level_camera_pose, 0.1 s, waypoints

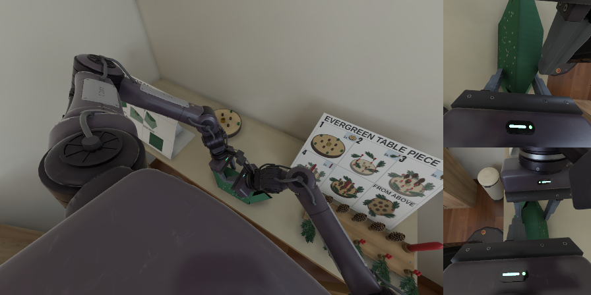R 32 614 277, -55 76 34, 52 0 85, 0. L 31 656 327, 29 94 -19, -55 0 -84, 61. Base. Camera 718, 0 82 58, 100 0 0
R508654319445576534552500585000 L508664332529594481445500416061 B500500500

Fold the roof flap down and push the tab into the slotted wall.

R509656320445576534552500585000 L508664332529594481445500416060 B500501500
